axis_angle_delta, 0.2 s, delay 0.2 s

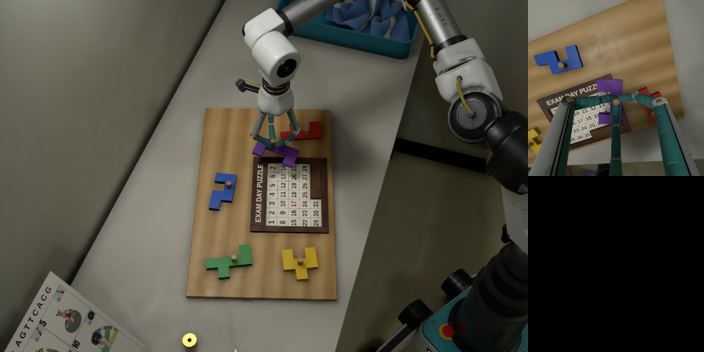R 312 -560 884, 1 -4 -100, -100 -6 -1, 8, tips 0 -11 198, 9 5 198, -9 5 198. Camera 889 252 2166, -32 -48 -82, -82 58 -1

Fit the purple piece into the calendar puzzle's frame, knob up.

position: -0.5 3.5 -2.2; rotation: -0.03 0.04 1.00 21.1; gripper: 0.0; thumb: 0.0 0.8 -0.3; index: -1.2 -0.7 -0.5; middle: 1.1 -0.5 -0.4
